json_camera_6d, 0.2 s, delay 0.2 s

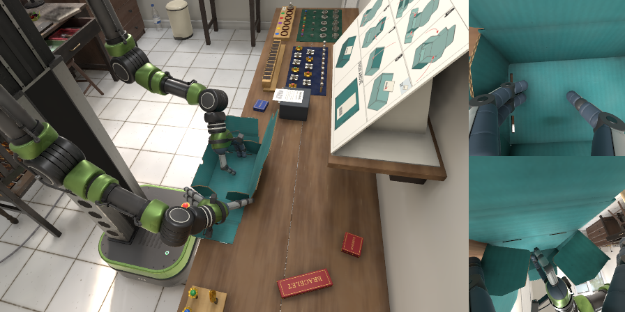R -48 125 893, 10 -24 96, -99 -10 8, 126, tips 0 -103 127, 12 104 128, -12 104 128. L 9 24 983, 45 65 61, -37 76 -53, 61, tips 0 40 145, 12 -37 146, -12 -40 147. Base. Camera 1581, -9 -65 -76
{"right": {"position": [-0.048, 0.125, 0.893], "rotation": [-0.081, 0.964, 0.253, -0.991, -0.104, 0.079], "gripper": 0.126, "thumb": [0.000, -0.103, 0.127], "index": [0.012, 0.104, 0.128], "middle": [-0.012, 0.104, 0.128]}, "left": {"position": [0.009, 0.024, 0.983], "rotation": [0.811, -0.015, -0.586, -0.372, 0.760, -0.534], "gripper": 0.061, "thumb": [0.000, 0.040, 0.145], "index": [0.012, -0.037, 0.146], "middle": [-0.012, -0.040, 0.147]}, "base": [0.000, 0.000, 0.000]}

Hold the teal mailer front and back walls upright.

{"right": {"position": [-0.048, 0.119, 0.898], "rotation": [-0.117, 0.955, 0.272, -0.980, -0.155, 0.123], "gripper": 0.126, "thumb": [0.000, -0.093, 0.136], "index": [0.012, 0.103, 0.128], "middle": [-0.012, 0.104, 0.128]}, "left": {"position": [0.009, 0.029, 0.990], "rotation": [0.813, -0.005, -0.582, -0.370, 0.768, -0.523], "gripper": 0.068, "thumb": [0.000, 0.048, 0.146], "index": [0.012, -0.038, 0.146], "middle": [-0.012, -0.037, 0.147]}, "base": [0.000, 0.000, 0.000]}
